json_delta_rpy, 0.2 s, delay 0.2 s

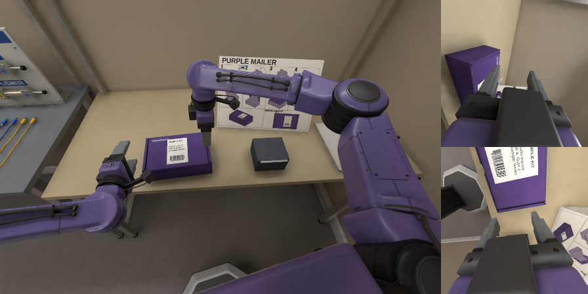R 547 -88 171, 1 4 -100, 99 -13 0, 70. L 520 156 181, 95 -12 -28, 28 -3 96, 60. Base. Head -16 52. Camera 122 -20 643, 59 -17 -79, -27 -96 0

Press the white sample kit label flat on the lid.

{"right": {"position": {"x": -0.4, "y": -0.5, "z": 0.2}}}
